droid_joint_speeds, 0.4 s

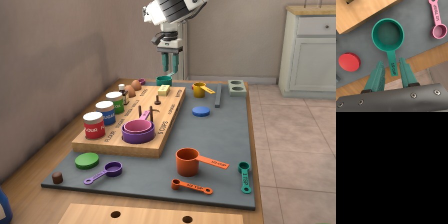R joints 5 64 85 62 -65 -82 37, 752 -379 83, 0 0 -100, 97 -26 0, 34. Torso joints 527. Base. Camera 502 810 436, 20 -89 -41, -98 -20 -4

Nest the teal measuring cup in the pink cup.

[0.02, -0.04, 0.00, -0.07, 0.03, 0.05, 0.04, 0.64, 0.000, 0.000, 0.000, 0.000]
